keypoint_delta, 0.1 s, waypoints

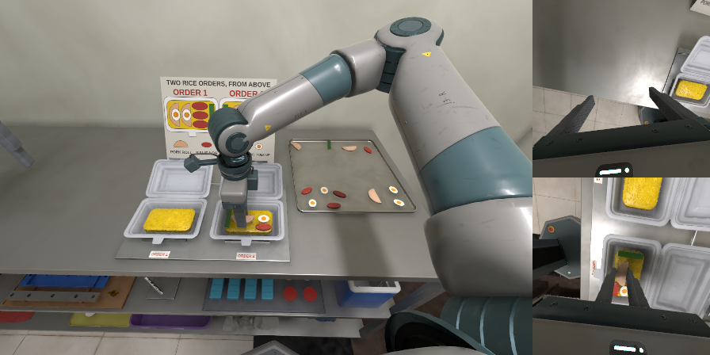R -62 460 326, 0 100 0, 3 0 100, 24. L -595 294 337, 0 100 0, 95 0 33, 128. Base. Head -19 44. Camera 1347, 0 69 72, 100 0 0

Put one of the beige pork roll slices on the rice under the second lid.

R500505500500499504500499495 L501500500499500500499500500 B501500501 E503500
